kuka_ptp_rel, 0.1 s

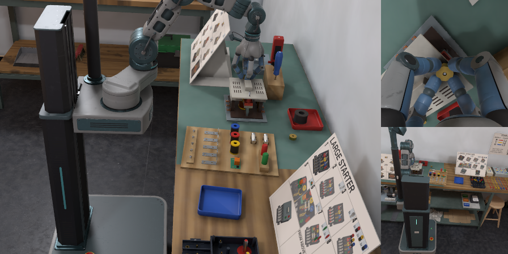R joints -62 61 24 89 0 67 1, 552 156 123, -1 0 -100, 100 1 -1, 22, tips 0 -20 157, 21 0 157, 0 21 157, -20 0 157. Torso joints 579. Base. Camera 215 -1570 1017, 6 83 -55, 100 -3 6

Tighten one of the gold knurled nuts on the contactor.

GRIP(7.2)
